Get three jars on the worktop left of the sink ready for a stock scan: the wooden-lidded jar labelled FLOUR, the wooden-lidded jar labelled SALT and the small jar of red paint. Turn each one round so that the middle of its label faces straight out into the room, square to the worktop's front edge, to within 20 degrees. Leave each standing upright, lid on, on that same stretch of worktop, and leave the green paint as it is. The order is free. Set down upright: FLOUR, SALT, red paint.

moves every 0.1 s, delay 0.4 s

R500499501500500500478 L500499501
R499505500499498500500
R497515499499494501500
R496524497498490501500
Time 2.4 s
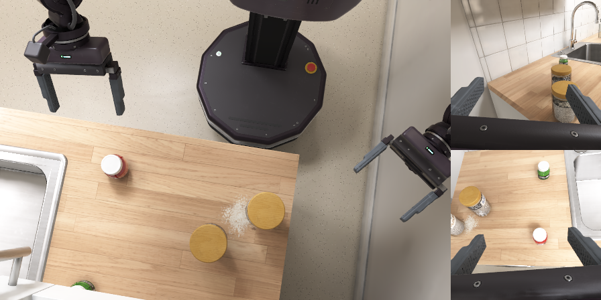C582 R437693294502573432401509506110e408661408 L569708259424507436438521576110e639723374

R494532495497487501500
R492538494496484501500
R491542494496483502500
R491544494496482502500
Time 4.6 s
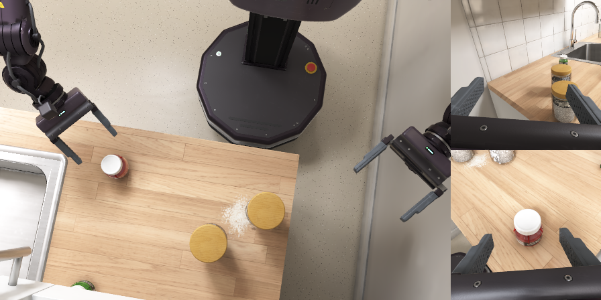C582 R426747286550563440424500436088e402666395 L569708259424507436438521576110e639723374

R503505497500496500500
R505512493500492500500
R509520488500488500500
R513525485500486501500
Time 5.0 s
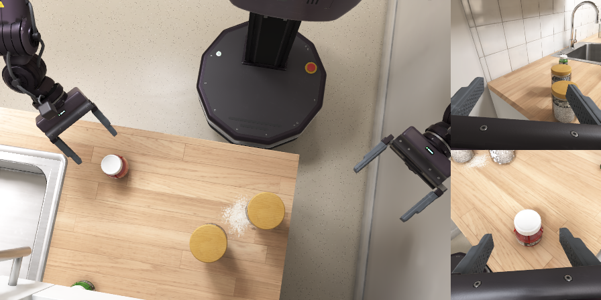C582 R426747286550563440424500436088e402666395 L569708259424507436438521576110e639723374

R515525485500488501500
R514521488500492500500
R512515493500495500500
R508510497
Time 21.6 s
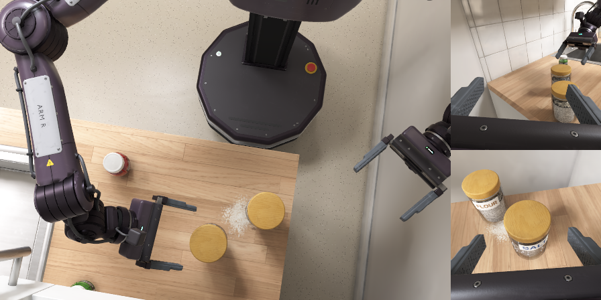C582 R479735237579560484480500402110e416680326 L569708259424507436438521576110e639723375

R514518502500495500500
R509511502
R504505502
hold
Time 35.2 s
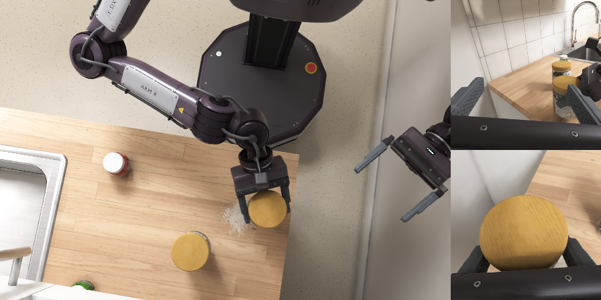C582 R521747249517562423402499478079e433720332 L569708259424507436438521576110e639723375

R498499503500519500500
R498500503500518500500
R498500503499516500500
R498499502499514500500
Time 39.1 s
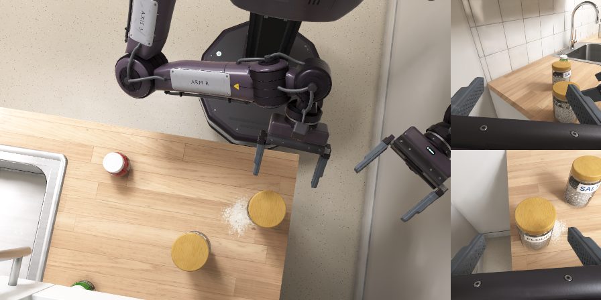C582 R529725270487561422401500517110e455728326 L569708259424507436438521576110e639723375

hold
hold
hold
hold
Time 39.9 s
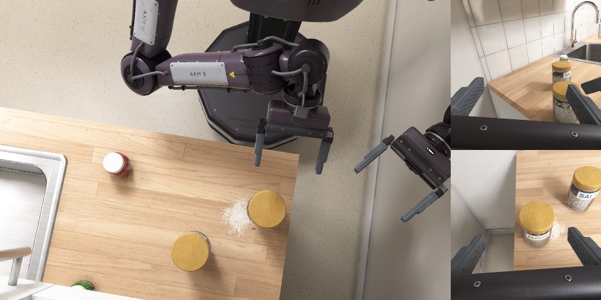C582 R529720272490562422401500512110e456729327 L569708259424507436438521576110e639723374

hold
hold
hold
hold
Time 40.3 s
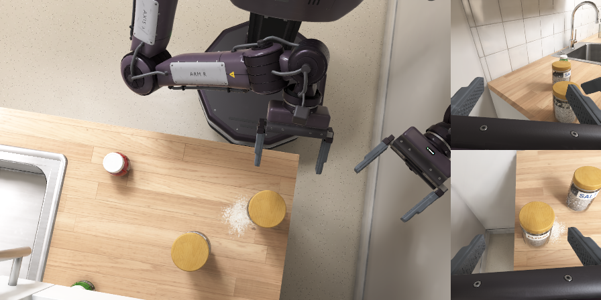C582 R529720272490562422401500512110e456729327 L569708259424507436438521576110e639723374

done
